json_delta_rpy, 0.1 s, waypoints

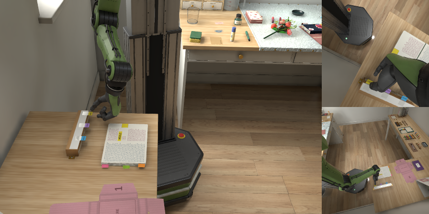R 304 -364 47, -39 -73 -56, 26 50 -83, 12, tips 15 28 125, 15 66 125, 6 44 74, -10 40 66. Base. Camera 1324 -504 827, -75 29 -60, 34 94 3

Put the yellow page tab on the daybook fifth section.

{"arm": {"position": {"x": -8.6, "y": -11.8, "z": -8.0}, "rotation": {"roll": -1.2, "pitch": 0.3, "yaw": -2.4}, "thumb": {"thumb_x": 0.1, "thumb_y": 0.1, "thumb_z": 0.0}, "index": {"index_x": -0.7, "index_y": 0.0, "index_z": 0.9}, "middle": {"middle_x": -0.1, "middle_y": -0.1, "middle_z": 0.0}, "ring": {"ring_x": 0.0, "ring_y": 0.0, "ring_z": -1.1}}, "base": {"forward": 0.1, "left": 0.0, "turn_left": 0.0}}
